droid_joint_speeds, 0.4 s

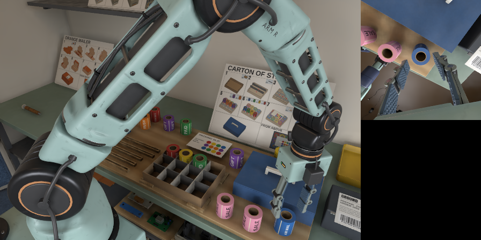R joints 51 38 17 104 -17 40 -71, 417 -300 109, 0 0 -100, 73 -68 0, 60. Torso joints 381. Base. Camera -111 -341 664, 69 49 -53, 57 -82 -3

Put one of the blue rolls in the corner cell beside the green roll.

[-0.08, 0.12, -0.07, 0.01, -0.07, -0.15, 0.08, 0.59, 0.000, 0.000, 0.000, 0.000]
